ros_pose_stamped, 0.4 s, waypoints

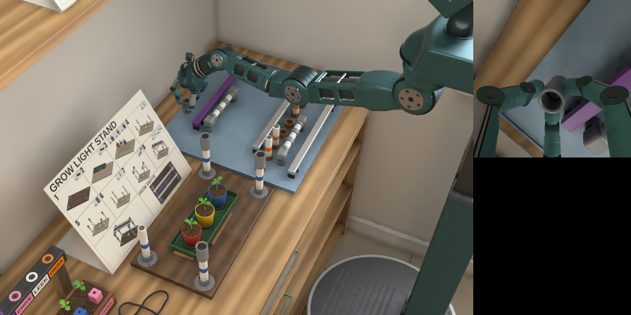R 783 -37 72, 26 5 -96, -95 -18 -27, 24, tips 0 -19 152, 19 11 152, -18 10 152. Base. Camera -64 1197 1327, 33 -62 -71, -88 -47 0
pose: {position: {x: 0.7828, y: -0.0372, z: 0.0721}, orientation: {x: -0.764, y: 0.631, z: -0.084, w: 0.105}}
gripper: {position: 0.0244}
thumb: {thumb_x: 0.0000, thumb_y: -0.0190, thumb_z: 0.1519}
index: {index_x: 0.0191, index_y: 0.0110, index_z: 0.1519}
middle: {middle_x: -0.0177, middle_y: 0.0102, middle_z: 0.1522}
base: {forward: 0.0000, left: 0.0000, turn_left: 0.000}

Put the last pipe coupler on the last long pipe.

pose: {position: {x: 0.7508, y: 0.0427, z: 0.1815}, orientation: {x: -0.802, y: 0.582, z: -0.077, w: 0.110}}
gripper: {position: 0.0099}
thumb: {thumb_x: 0.0000, thumb_y: -0.0092, thumb_z: 0.1477}
index: {index_x: 0.0060, index_y: 0.0036, index_z: 0.1452}
middle: {middle_x: -0.0037, middle_y: 0.0028, middle_z: 0.1448}
